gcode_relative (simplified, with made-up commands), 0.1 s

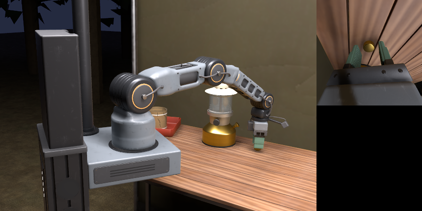R 656 152 32, -1 0 -100, -50 -86 1, 46. Base. Camera -268 -1052 588, 35 90 -26, 93 -36 1

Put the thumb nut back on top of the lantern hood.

G91 G1 X0.1 Y0.1 Z-4.5 A0.0 B0.0 C0.0 S5.9
